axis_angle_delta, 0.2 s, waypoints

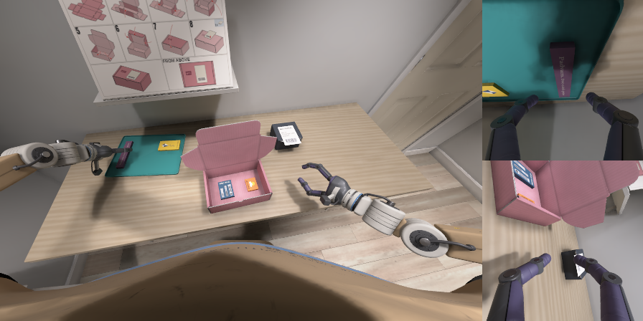R 367 -224 964, 73 57 -38, 53 -12 84, 36, tips 0 -27 146, 0 26 146. L 523 551 898, 65 5 -76, -8 100 0, 77, tips 0 46 147, 0 -48 147. Base. Head 0 56. Camera 85 1 1471, 56 0 -83, 0 -100 0

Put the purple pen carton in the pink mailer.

right position: 0.1 0.0 0.0; thumb: 0.0 0.0 0.0; index: 0.0 0.0 0.0
left position: 0.9 0.3 -1.8; rotation: 0.70 -0.18 0.69 0.1; gripper: 6.1; thumb: 0.0 -0.7 0.0; index: 0.0 1.1 0.0
base: 0.0 0.0 0.0
